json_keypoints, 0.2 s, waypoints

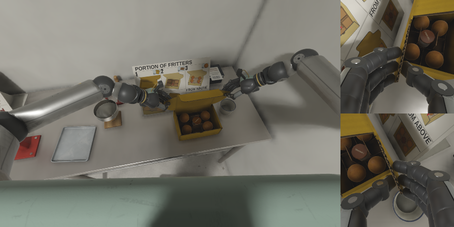R 594 -302 1016, 19 59 -79, 97 -26 4, 0, tips 0 -9 144, 23 3 144, 0 8 146, -23 14 146. L 545 7 1014, 31 -64 -70, -92 -39 -5, 0, tips 0 11 145, 23 -4 145, 0 -5 147, -23 -8 147. Base. Camera 124 -2 1615, 51 -1 -86, -2 -100 0
{"right": {"points": [571.4, -372.5, 1109.9, 584.4, -299.4, 1015.1, 603.7, -304.6, 1015.9], "thumb": [0.0, -9.4, 143.8], "index": [23.0, 3.0, 144.2], "middle": [0.0, 7.7, 146.3], "ring": [-23.0, 14.0, 145.9]}, "left": {"points": [507.8, 84.2, 1098.5, 535.3, 3.2, 1013.8, 553.7, 10.9, 1014.7], "thumb": [0.0, 11.1, 144.5], "index": [23.0, -3.7, 144.7], "middle": [0.0, -5.0, 146.7], "ring": [-23.0, -8.0, 146.6]}, "base": [0.0, 0.0, 0.000]}

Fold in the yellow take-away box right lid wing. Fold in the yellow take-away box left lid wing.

{"right": {"points": [546.5, -371.0, 1107.9, 569.8, -297.9, 1015.1, 588.3, -305.5, 1015.9], "thumb": [0.0, -1.9, 140.3], "index": [23.0, 2.2, 143.8], "middle": [0.0, 0.8, 143.4], "ring": [-23.0, 9.1, 144.3]}, "left": {"points": [483.6, 73.5, 1096.4, 525.9, -2.9, 1013.4, 543.0, 7.4, 1015.1], "thumb": [0.0, 2.6, 140.8], "index": [23.0, -3.6, 144.6], "middle": [0.0, 1.4, 143.9], "ring": [-23.0, -2.2, 144.7]}, "base": [-0.7, 0.0, 0.000]}
